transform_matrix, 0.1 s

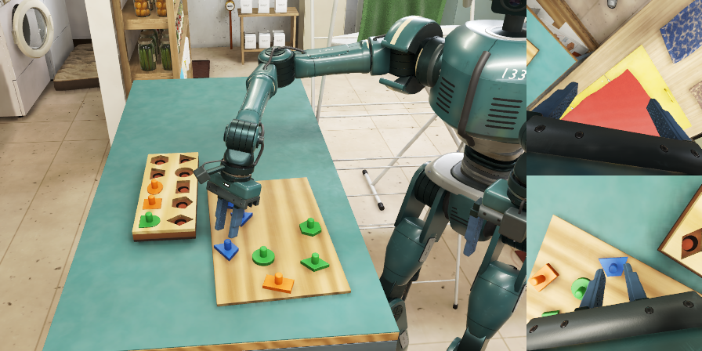R 588 -271 71, 26 1 -97, 9 -100 1, 30. L 480 254 239, 0 0 -100, 0 100 0, 110. Base. Camera 1133 421 755, -58 -62 -53, -73 69 0
right matrix: 0.963 0.090 0.256 0.588 0.090 -0.996 0.013 -0.271 0.256 0.011 -0.967 0.071; gripper: 0.030
left matrix: -1.000 -0.002 0.000 0.480 -0.002 1.000 -0.001 0.254 0.000 -0.001 -1.000 0.239; gripper: 0.110
base: 0.000 0.000 0.000

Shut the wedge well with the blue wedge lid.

right matrix: 0.962 0.091 0.256 0.587 0.090 -0.996 0.016 -0.266 0.256 0.008 -0.967 0.061
left matrix: -1.000 -0.002 0.000 0.480 -0.002 1.000 -0.001 0.254 0.000 -0.001 -1.000 0.240
